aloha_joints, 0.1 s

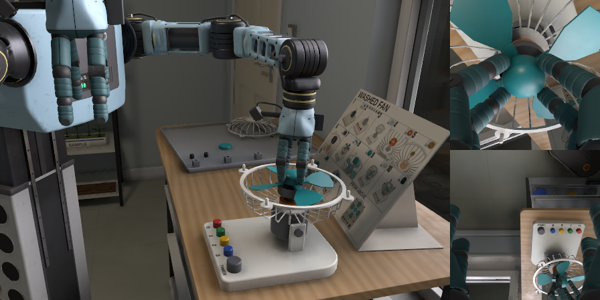R joints -15 111 45 121 -57 103 101, 342 -292 370, 0 0 -100, -57 82 0, 112, tips 19 -66 131, 19 66 131, -19 66 131, -19 -66 131. L joints 92 6 -95 58 -85 88 145, 559 21 180, -1 0 -100, -6 100 1, 24, tips 19 19 131, 19 -21 131, -19 -22 131, -19 20 131. Torso joints 735. Base. Camera 673 -687 483, -32 88 -34, 94 34 1
[1.613, 0.113, -1.653, 1.005, -1.491, 1.535, 2.524, 0.22, 0.019, 0.019, 0.131, 0.019, -0.021, 0.131, -0.019, -0.022, 0.131, -0.019, 0.020, 0.131, -0.254, 1.933, 0.789, 2.119, -0.989, 1.789, 1.766, 1.00, 0.019, -0.066, 0.131, 0.019, 0.066, 0.131, -0.019, 0.066, 0.131, -0.019, -0.066, 0.131, 0.735, 0.000, 0.000, 0.000]

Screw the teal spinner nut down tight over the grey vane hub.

[1.612, 0.115, -1.653, 1.010, -1.492, 1.534, 2.526, 0.04, 0.019, 0.009, 0.126, 0.019, -0.001, 0.124, -0.019, -0.001, 0.124, -0.019, 0.004, 0.125, -0.254, 1.934, 0.789, 2.119, -0.988, 1.789, 1.767, 1.00, 0.019, -0.066, 0.131, 0.019, 0.066, 0.131, -0.019, 0.066, 0.131, -0.019, -0.066, 0.131, 0.735, 0.000, 0.000, 0.000]
